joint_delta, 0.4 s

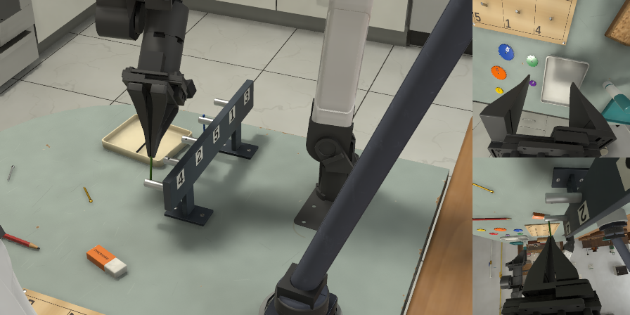R joints 17 -4 115 67 44 -91, 283 -137 114, -18 70 -69, -95 -29 -5, 2. L joints -2 26 76 80 85 0, 397 293 109, -3 -9 -100, -3 100 -9, 75. Camera -222 607 727, 37 -73 -58, -90 -44 -1

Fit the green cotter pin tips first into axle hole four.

R498503508492493495498
